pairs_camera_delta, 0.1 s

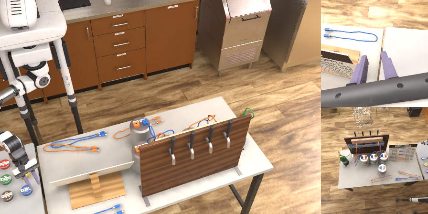R -595 363 1632, 31 88 36, -76 46 -46, 28. Base. Camera 2450, 1 -71 -71

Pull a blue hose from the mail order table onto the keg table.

position x=+3 y=+53 z=+18 rotation rx=+1.0 ry=-1.2 rz=-0.9 | base forward=+0 left=+0 turn_left=+0.0
